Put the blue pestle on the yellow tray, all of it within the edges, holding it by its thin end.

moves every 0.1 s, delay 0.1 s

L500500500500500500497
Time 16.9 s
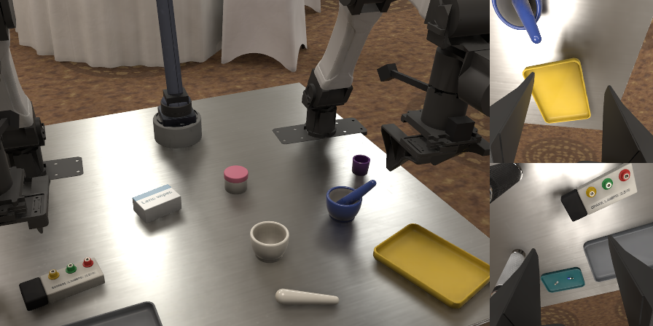C532 R425617387501600500595499530075 L566617432499600499595501531075

L496500501498497498500
L490500502495494495493
L483500504490487490500
L478501503484480485495
L476501500479473480500
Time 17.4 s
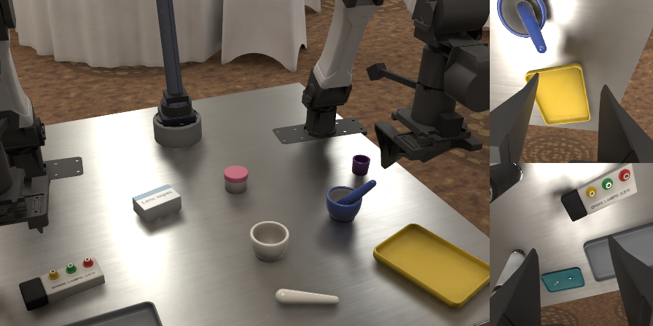C532 R425617387501600500595499530075 L563617434501600497594500533066

L477501497475467476496
L479500494471463473500
L482500493469460472495
L483501494468458471500
L484502495467457471496
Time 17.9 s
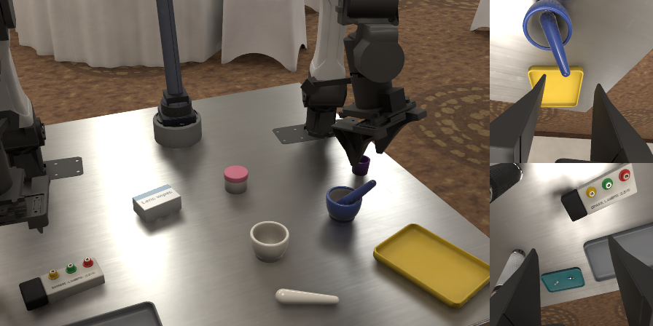C532 R425617387501600500595499530075 L550618439531592478578488561052

L484502496467459473500
L486502498469461475500
L493501498473466479500
L502503499478472483500
L508502499483479487500
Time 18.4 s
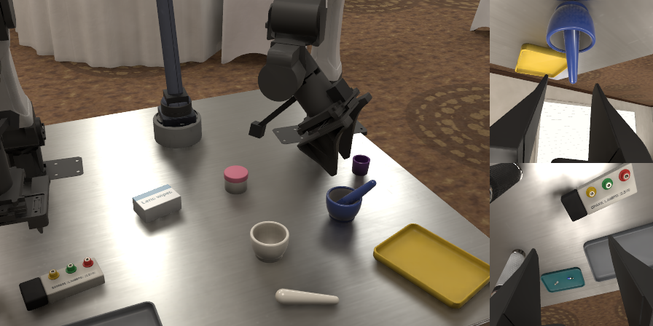C532 R425617387501600500595499530075 L540621439564572472547493588048

L510499499488486491497
hold
hold
hold
L503499500
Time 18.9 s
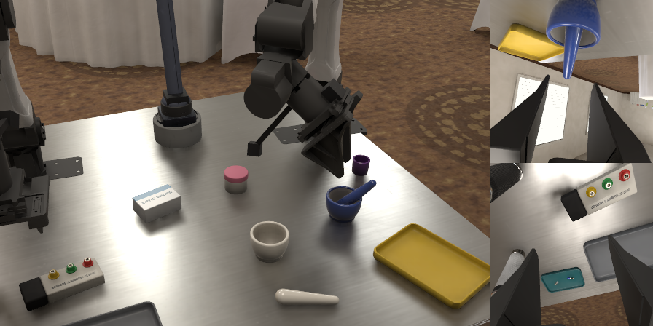C532 R425617387501600500595499530075 L542622439573563474534500594045

hold
hold
L509503497
L515507494498499498500
L522511490498498498500
L525513486496499499500
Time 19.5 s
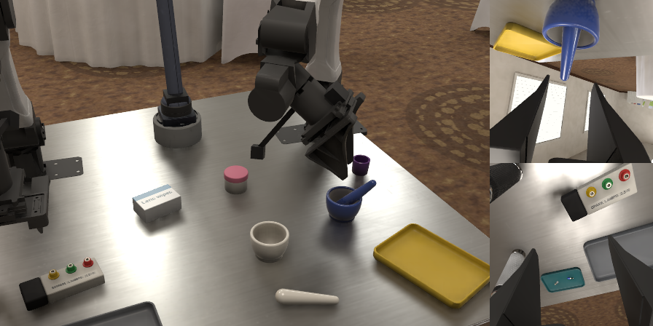C532 R425617387501600500595499530075 L544623439574563476532500595045

L523512484
L519511484496501499500
L513508485
L509506487
hold
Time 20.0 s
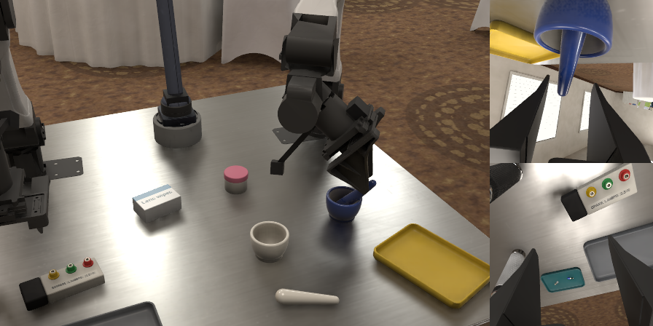C532 R425617387501600500595499530075 L552628436575562476529501596045

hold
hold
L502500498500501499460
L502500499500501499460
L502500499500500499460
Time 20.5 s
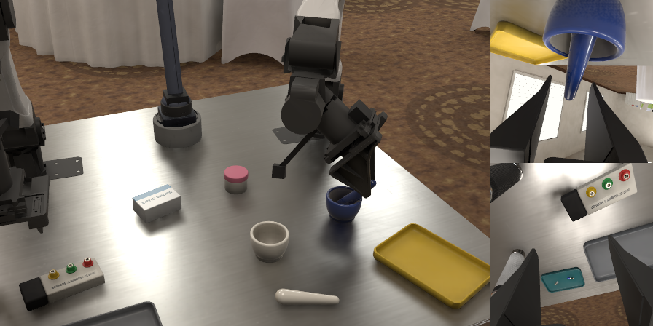C532 R425617387501600500595499530075 L553629434574562474530503595041

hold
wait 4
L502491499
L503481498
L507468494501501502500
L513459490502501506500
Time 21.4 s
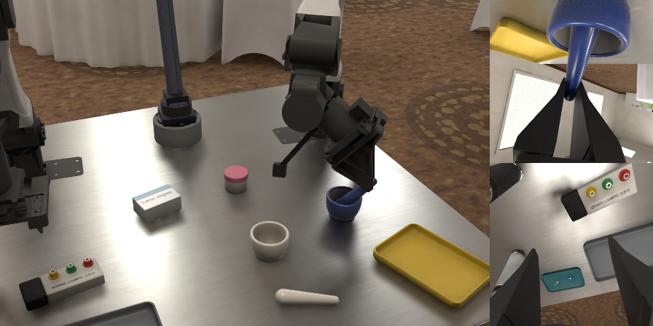C532 R425617387501600500595499530075 L553626433574561474530504595013

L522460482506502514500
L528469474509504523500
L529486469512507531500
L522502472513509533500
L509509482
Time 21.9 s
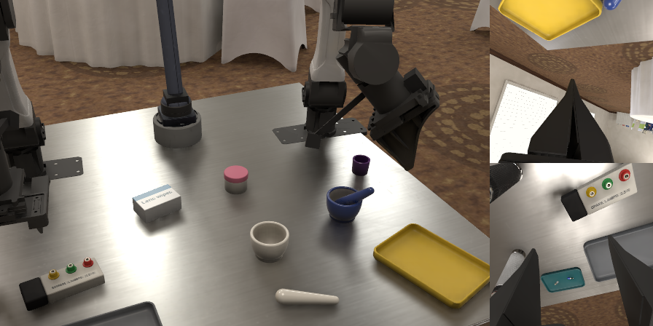C532 R425617387501600500595499530075 L565612423564573477525509597000

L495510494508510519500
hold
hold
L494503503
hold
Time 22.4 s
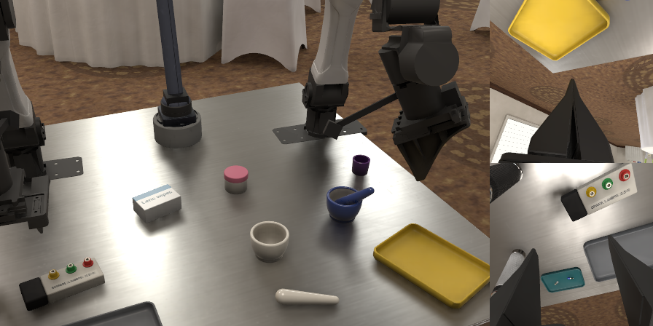C532 R425617387501600500595499530075 L567614419547585478530508595000

hold
L500500500500500500500
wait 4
L493500506500502498508
L485501512499505496519
L473500522498510492500
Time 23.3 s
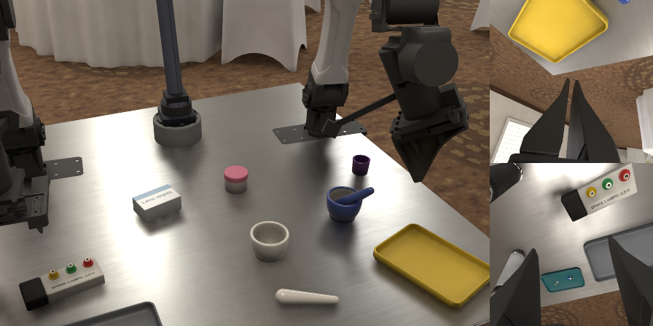C532 R425617387501600500595499530075 L565615420546586478531507595016

L464499529496515488513
L460500533494520484500
L460503536493523481510
L464506532493522480500
L473508524493518482504
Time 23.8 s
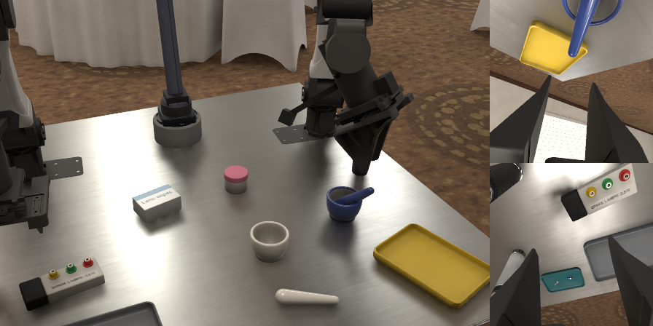C532 R425617387501600500595499530075 L549616434550579465553505585042

L485510512494512485500
L495510502494508489500
L501506496
hold
hold
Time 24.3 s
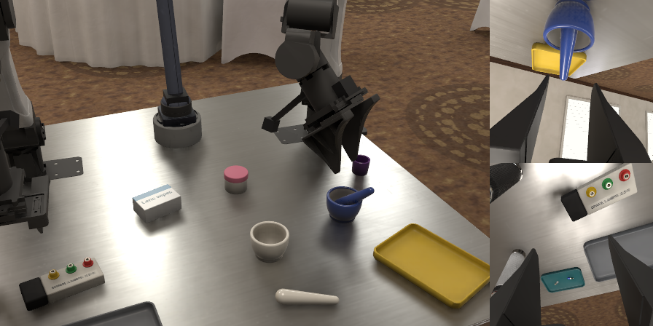C532 R425617387501600500595499530075 L543621440554571454565499576046

L502497495
L503498496
L507502492498499498500
L511506485498498499500
L516511479497496499500
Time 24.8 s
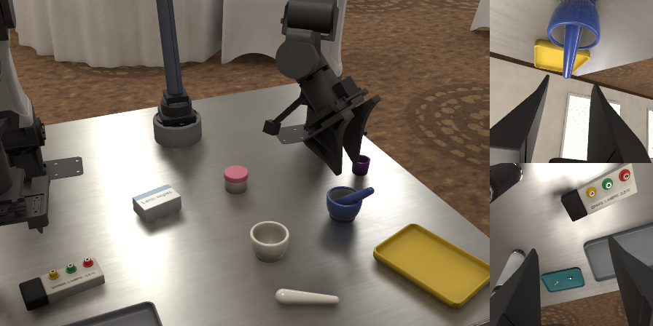C532 R425617387501600500595499530075 L544621438555569453565500576046

L518515476496496499500
L517516476496497500500
L514514478
L510511481
L505508484
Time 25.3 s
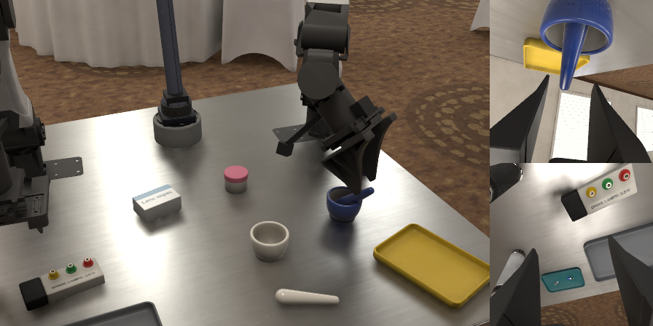C532 R425617387501600500595499530075 L551627433559568456560500580046

L502505489497502501500
hold
hold
L498500496499502501460
L498500497500502500460
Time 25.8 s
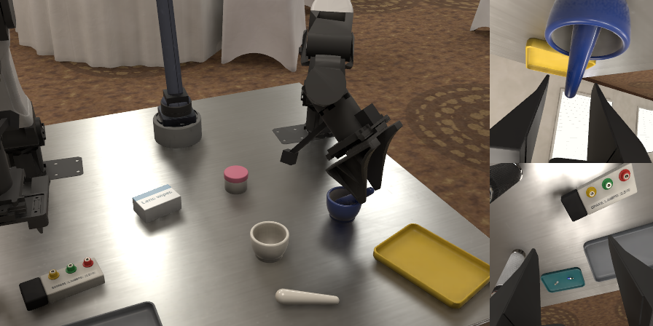C532 R425617387501600500595499530075 L552629430558567454560502580046

L498500498500501500460
L499500498500501500481
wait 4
L499492499
L500483498500501501500
L504469494501500503500
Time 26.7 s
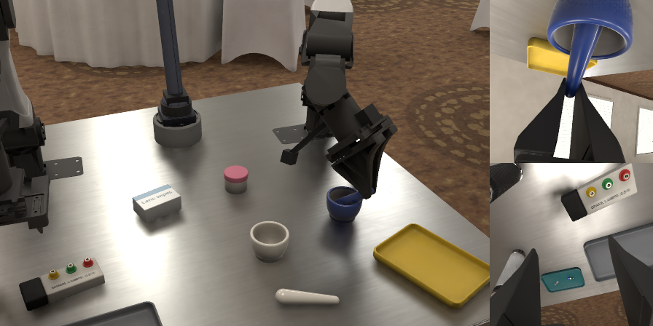C532 R425617387501600500595499530075 L552628429558567453561503579012

L510460490503499506500
L519464484507496513500
L527475479512494520500
L530492478516493527500
L529506478518493533500
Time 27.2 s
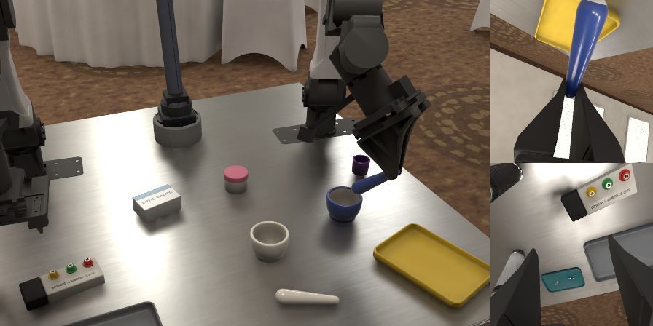C532 R425617387501600500595499530075 L560613420554572457554510584012

L526517479518494536500
L522524480518493538500
L519529480517493539500
L517532482516493538500
L513535487515493535500
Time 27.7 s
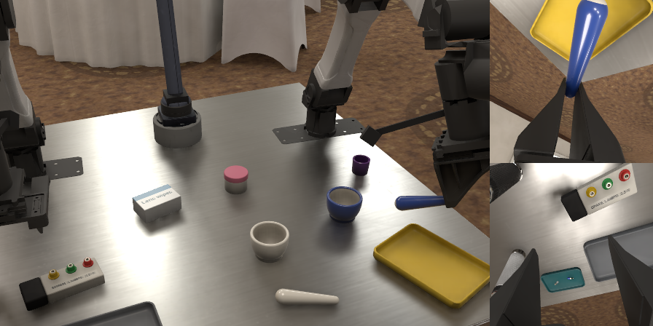C532 R425617387501600500595499530075 L576618406528592474538514591012

L507536493513494530500
L499532500511496523500
L494525505
L492515505
hold
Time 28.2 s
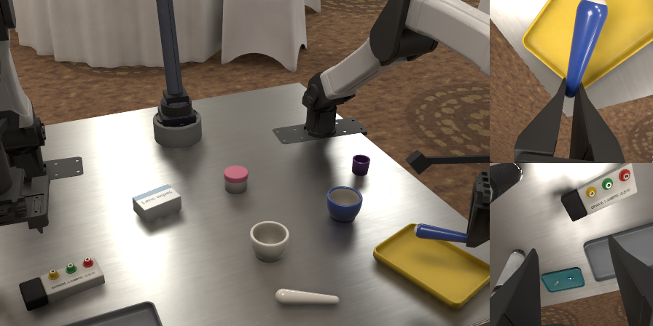C532 R425617387501600500595499530075 L581630402503599486528512595012

hold
hold
L497506501
L497513502501500500500
L498521502501500498500
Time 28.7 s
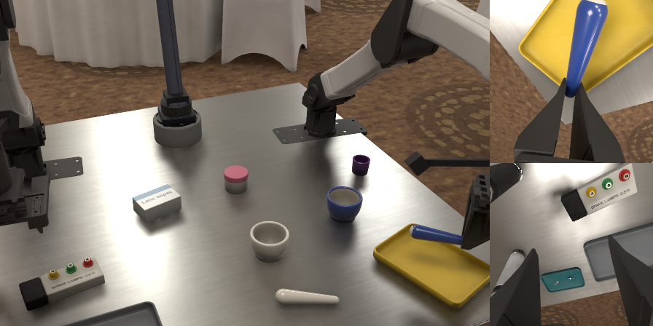C532 R425617387501600500595499530075 L580632402501599488528511595012

L501524498499500496500
L504523495497500495500
L506521493497500495500
L506516492
L505511493
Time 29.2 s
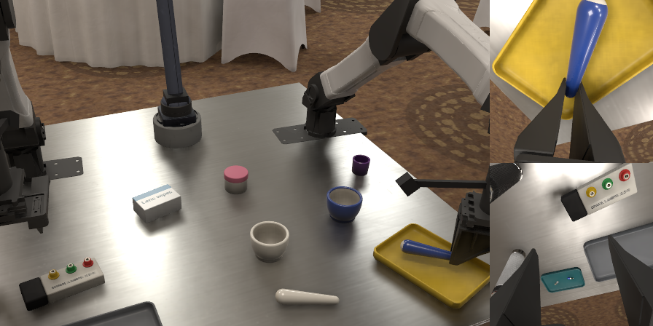C532 R425617387501600500595499530075 L579642405502600491529508595012

hold
L502503496
hold
hold
L502500496498500498511
hold
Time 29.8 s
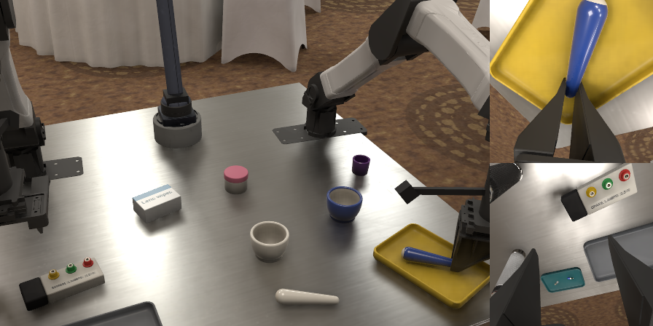C532 R425617387501600500595499530075 L580644404503599490529508595012

hold
hold
L502495498
L501488498
L500478500499499499519
L499468503
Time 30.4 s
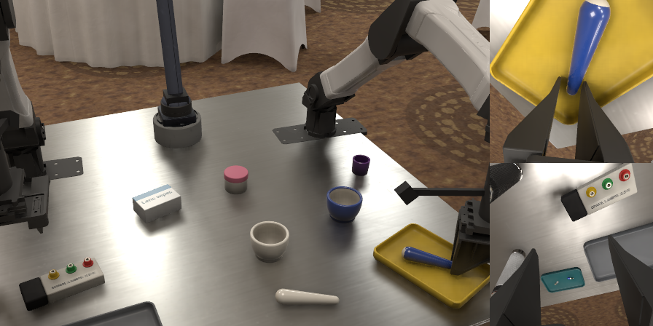C532 R425617387501600500595499530075 L580644403503599489529509595023

L496461509500499499540
L494458515
L493460519502499500540
L493464519503499500540
L494473517503499501534
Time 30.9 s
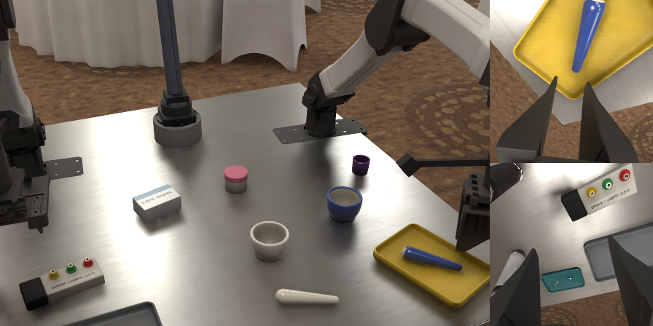C532 R425617387501600500595499530075 L579631404505599486530512595041

L496483513
hold
hold
hold
hold
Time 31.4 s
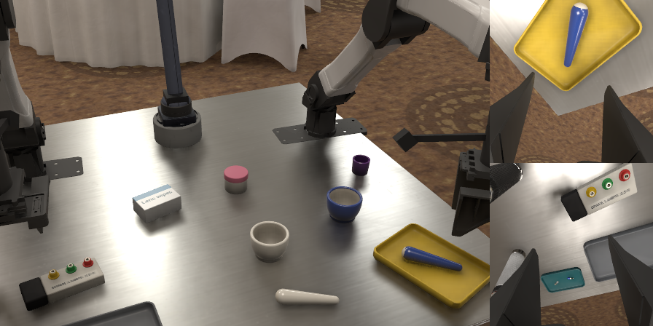C532 R425617387501600500595499530075 L578625408504599488529510595075

hold
hold
hold
hold
hold
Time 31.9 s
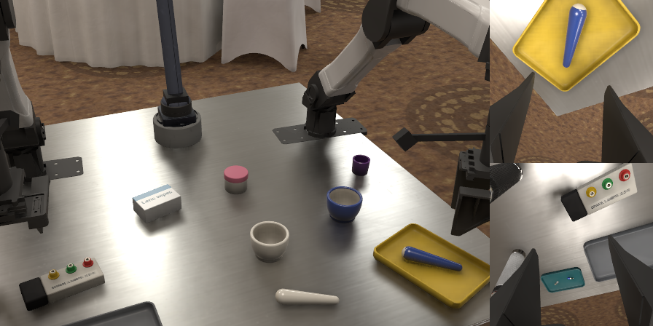C532 R425617387501600500595499530075 L578625408504599489529510595075

hold
hold
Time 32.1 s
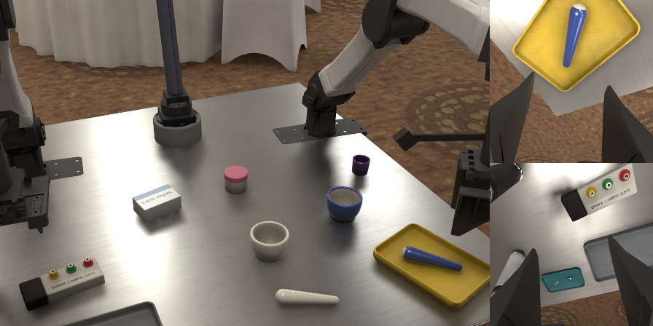C532 R425617387501600500595499530075 L578625408504599489529510595075

hold
hold
hold
hold
hold
L500497501
done
